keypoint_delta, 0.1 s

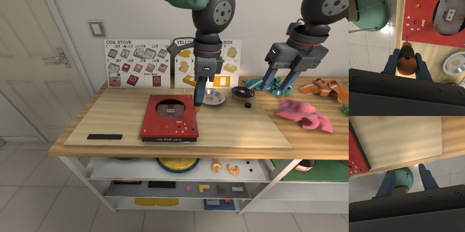R 304 212 379, 0 99 14, 100 0 -2, 50. L 76 234 370, -3 100 1, 11 -1 99, 33. Base. Camera 477, 0 66 75, 100 0 0

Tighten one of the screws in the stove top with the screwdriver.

R501500501499501499499501499 L500503501504501488497500509 B500500500
